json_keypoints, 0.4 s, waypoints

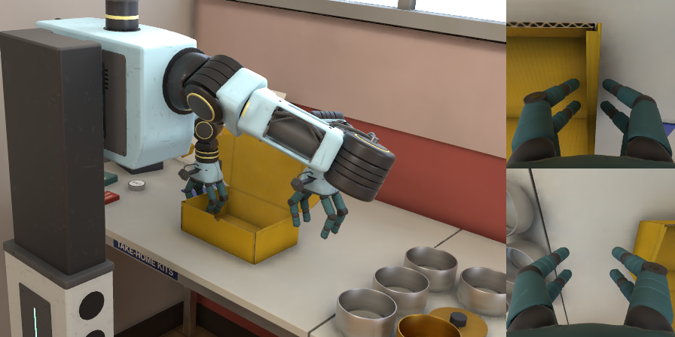R 358 -272 915, 0 0 -100, 1 100 0, 58, tips 19 -37 131, 19 37 131, -19 37 131, -19 -37 131. L 393 98 820, 0 0 -100, 1 100 0, 30, tips 19 24 130, 19 -23 130, -19 -23 131, -19 23 130. Base. Camera -744 -1010 1520, 72 60 -35, 66 -75 6
{"right": {"points": [358.2, -271.5, 1034.5, 357.2, -310.4, 914.5, 358.3, -232.7, 914.5], "thumb": [18.5, -36.9, 131.3], "index": [18.6, 37.1, 131.1], "middle": [-18.6, 37.2, 130.9], "ring": [-18.6, -37.1, 131.0]}, "left": {"points": [393.4, 98.5, 940.2, 393.5, 123.4, 820.1, 393.0, 73.0, 820.3], "thumb": [18.5, 23.7, 130.5], "index": [18.6, -22.9, 130.5], "middle": [-18.6, -22.8, 130.6], "ring": [-18.6, 23.1, 130.4]}, "base": [0.0, 0.0, 0.000]}

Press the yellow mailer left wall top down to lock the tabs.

{"right": {"points": [358.1, -271.6, 1034.5, 357.2, -310.3, 914.5, 358.3, -233.1, 914.5], "thumb": [18.5, -37.2, 131.3], "index": [18.6, 36.8, 131.5], "middle": [-18.6, 38.3, 131.7], "ring": [-18.6, -37.2, 130.9]}, "left": {"points": [393.2, 105.7, 989.6, 393.2, 130.6, 869.5, 392.7, 79.5, 869.8], "thumb": [18.5, 24.1, 130.6], "index": [18.6, -23.7, 130.7], "middle": [-18.6, -23.6, 130.8], "ring": [-18.6, 24.0, 130.6]}, "base": [-0.2, -0.1, 0.000]}
